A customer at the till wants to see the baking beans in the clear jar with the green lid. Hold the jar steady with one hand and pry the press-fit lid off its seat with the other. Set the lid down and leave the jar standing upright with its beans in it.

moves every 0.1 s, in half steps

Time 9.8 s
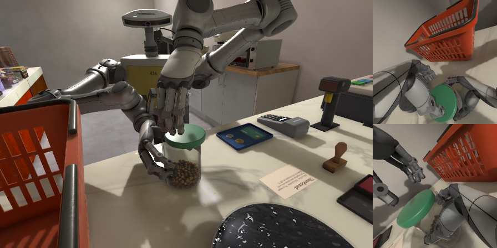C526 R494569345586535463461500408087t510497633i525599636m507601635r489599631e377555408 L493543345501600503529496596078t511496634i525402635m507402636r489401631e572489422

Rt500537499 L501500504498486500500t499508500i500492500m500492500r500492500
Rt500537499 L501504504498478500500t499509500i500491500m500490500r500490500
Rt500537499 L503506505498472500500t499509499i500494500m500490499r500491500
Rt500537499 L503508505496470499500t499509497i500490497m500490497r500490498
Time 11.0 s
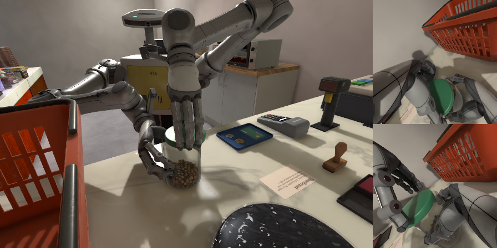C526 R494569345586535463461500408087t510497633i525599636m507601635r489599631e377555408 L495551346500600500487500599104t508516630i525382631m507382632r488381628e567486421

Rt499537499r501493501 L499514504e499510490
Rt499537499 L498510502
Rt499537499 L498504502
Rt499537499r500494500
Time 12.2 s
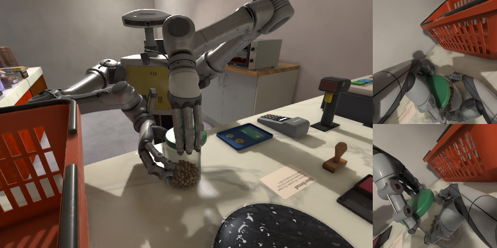C526 R494569345586535463461500408087t510497633i525599636m507601635r489599631e377555408 L495554346500600500487500599101t509507633i525390635m507391636r489390631e567487420

Rt498536498 Lt501494501i500510500m500511500r500510500
Rt498537498 Lt499505499i500499500m500499500r500504500
Rt498537498 Lt499491501i499503501m500501500
Rt498537498 Lt500475502i499511502m500504500r500502500
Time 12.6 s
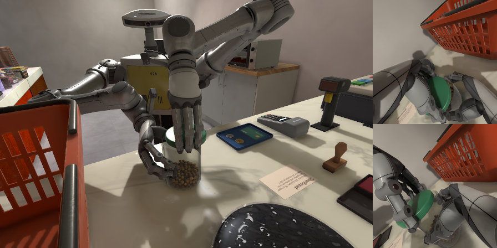C526 R494569345586535463461500408087t510497633i525599636m507601635r489599631e377555408 L495554346500600500487500599095t509506633i525397636m507395635r489398631e567487420

Rt498536498 Lt500470501i499516502m500509500r500505500
Rt498536499 L497492504t499474501i499515502m500511500r500507501
Rt498536499 L497476504t500468502i499521499m500517499
Rt498536499 L499462504t500468502i499520499
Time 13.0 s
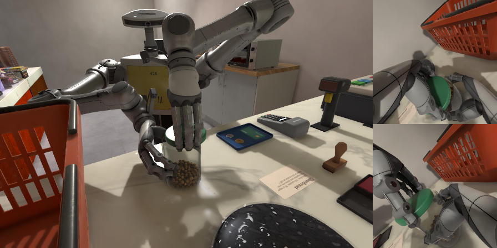C526 R494569345586535463461500408087t510497633i525599636m507601635r489599631e377555408 L495552346500600500487500599090t510504634i525400637m507396635r488398632e567487420

Rt498537498 L500456502t500466502i499517499
Rt497537498 L500464502t500464502m500513500
Rt497537498 L497480504t500464501
Rt497536498 L497492504t500465501r501504500
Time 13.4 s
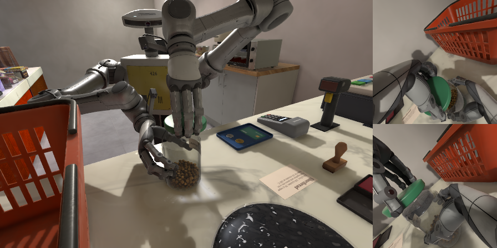C526 R494569345586535463461500408087t510497633i525599636m507601635r489599631e377555408 L495545346500600500487500599090t510505634i526401636m507397635r488399632e567485422

Rt497536498 Lt500465501
Rt497536498 Lt500465501
Rt498524501i499489501m500493500r500496500 L504496503t500466501
Rt499505500i500497500m500498500r500499500 L518496505t500466501m499514499
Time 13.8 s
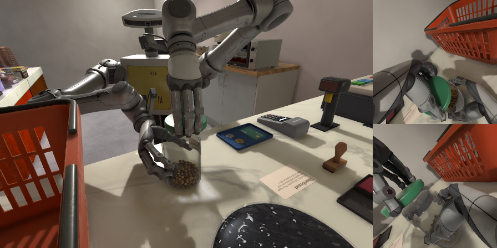C526 R494569345586535463461500408087t510497633i525600636m507601635r489599631e378555408 L496545346500600500487500599090t510504634i526401636m507396635r489399632e567485422

Rt500499500i500501500m500501500r500501500 L535494507t500466501
L557494510t500466501
Rm500501500r500501500 L575500511t500466501
Rt500500501i500501500m500501500r500501500 L585514513t500466501
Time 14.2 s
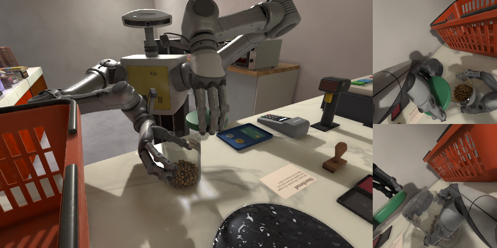C526 R494569345586535463461500408091t510495633i525602636m507603635r489601631e377555408 L508545347500600500487500599090t510504634i526401636m507397635r489399632e578491427

Rt500497500i500503500m500504500r500504500 L585532513t500466501
Rt499494499i500507500m500508500r500509500 L571554511t500466501i498517500
Rt499493498i500509499m500510499r500511499 L555574510t500466501
Rt499492496i500511496m500510497r500513497 L537586508t500466501
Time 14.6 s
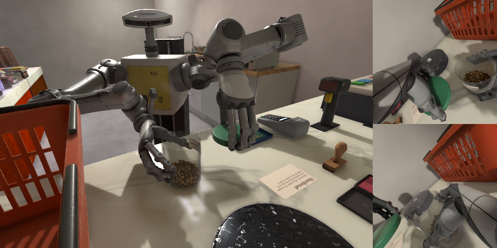C526 R494569345586535463461500408104t509488632i525611635m507613635r489612631e377555408 L525559349500600500487500599090t510505634i525401636m506397635r489399632e590504433

R493496505t499492497i500509496m500508497r500510497 L521590505t500466501
R480492511t500496498 L512588504t500466501
R463484519r500502499 L505580505t500466501
R441472528 L501562504t500466501
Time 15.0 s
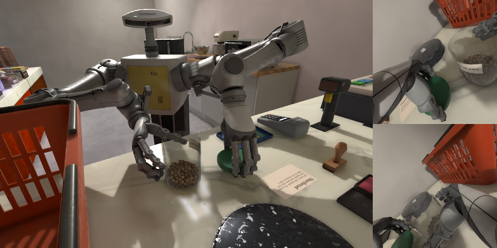C526 R489567348586535463461500408104t508483630i525618631m507619632r489619628e373555410 L528578350500600500487500599090t510505634i525401636m506397635r489399632e592508432

R427464532 L499542504t500466501e494504487
R424458533 L499528504t500466501
R433458532 L499518504t500466501
R452466523 Lt499466501
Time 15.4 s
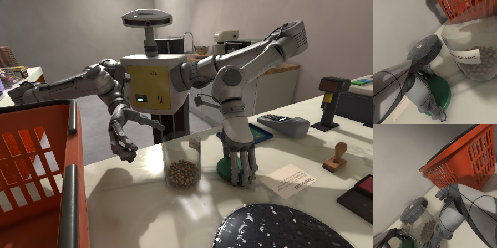C526 R473558354586534463460500408104t508483629i525618631m507619632r489620628e358549415 L528583350500600500487500599090t510505634i525401636m506397635r489399632e592509431

R469478516 Lt499466501m501513500
Lt499466501i498517500
R497496504 L500500502t499466501
R500498502 Lt499466501
Lt499466501m500513500
Lt499478502i499511500m500509500r500503500
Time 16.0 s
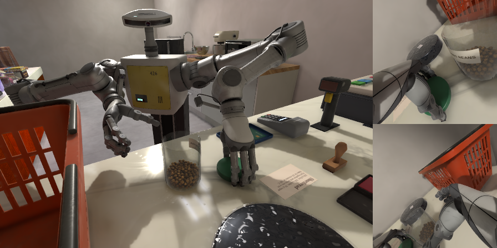C526 R471556355586535463461500408104t508483629i525618631m507619632r489620628e354547417 L528584350500600499487501599090t509505634i525401636m507397635r489399632e592509431

Lt500495501i500503500m500502500r500501500
L500498502t500501500i500499500m500499500r500499500
hold
Li500499500m500499500r500498500
Lt500499500i500499500m500498500
Lt500502499i500496500m500496500r500496500
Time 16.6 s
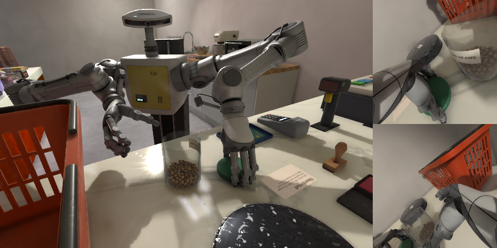C526 R471556355586535463461500408104t508483629i525618631m507619632r489620628e354547417 L528584350500600500487500599095t509508633i526399636m507395635r489397632e592509431

Lt499507497i499491500m500489500r500490500
L498492502t499511494i499485496m500484497r500486497
L498478502t499509495i500488495m500484495r500489496
L500458502t500504498i500493497m500495497r500494497
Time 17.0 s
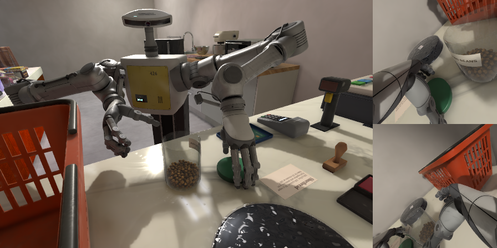C526 R471556355586535463461500408104t508483629i525618631m507619632r489620628e354547417 L528581350500600500487500599104t508518628i525383632m507377631r488382629e592509431

L503434505t500500501i500497499m500502500
L507418505t500498501r500499500
L513414506t500498501
R498498502 L518422505
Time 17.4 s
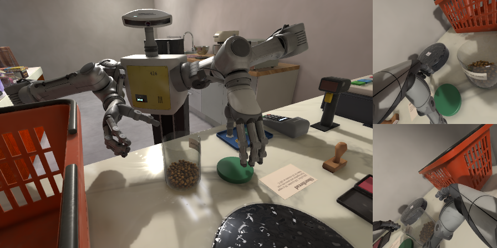C526 R471556355586535463461500408104t508483629i525618631m507619632r489620628e354547417 L530566350499600500487500599104t508517629i525382632m507381632r488381628e595510435

L518442505
L511464506
L506482503
hold
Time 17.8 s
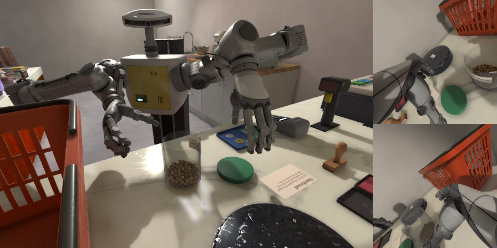C526 R471556355586535463461500408104t508483629i525618631m507619632r489620628e354547417 L533557350500600500487500599104t508516630i525382632m507381632r488381628e596512437

hold
hold
hold
hold
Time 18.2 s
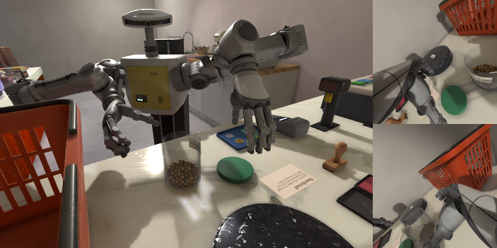C526 R471556355586535463461500408104t508483629i525618631m507619632r489620628e354547417 L533557350500600500487500599104t508516630i525382632m507381632r488381628e596512437

hold
hold
hold
hold
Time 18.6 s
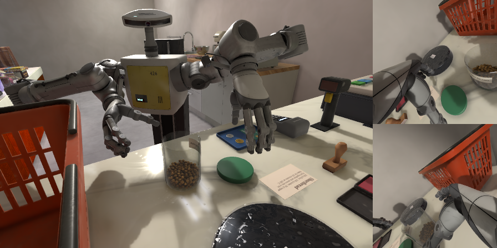C526 R471556355586535463461500408104t508483629i525618631m507619632r489620628e354547417 L533557350500600500487500599104t508516630i525382632m507381632r488381628e596512437

done
